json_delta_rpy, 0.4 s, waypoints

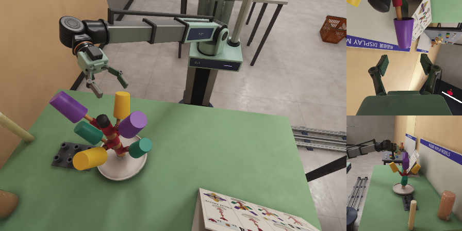R 780 -337 432, 61 70 -37, -79 55 -27, 78. Base. Camera 1118 -115 815, -57 -6 -82, -13 99 2

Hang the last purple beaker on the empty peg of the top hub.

{"arm": {"position": {"x": -23.1, "y": -10.6, "z": 42.2}, "rotation": {"roll": 0.1, "pitch": 0.0, "yaw": 0.1}}, "base": {"forward": 0.0, "left": -0.2, "turn_left": 0.0}}
